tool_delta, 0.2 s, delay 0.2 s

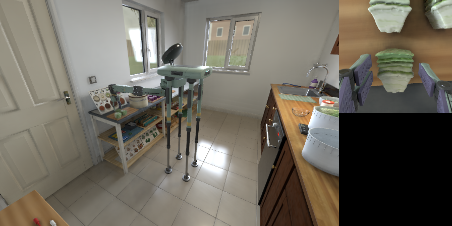R -605 613 1514, 8 100 -5, -56 0 -83, 68. Base. Camera 1467, 0 41 91, 100 1 0

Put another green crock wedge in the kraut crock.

R499500513500500500500 B500500500
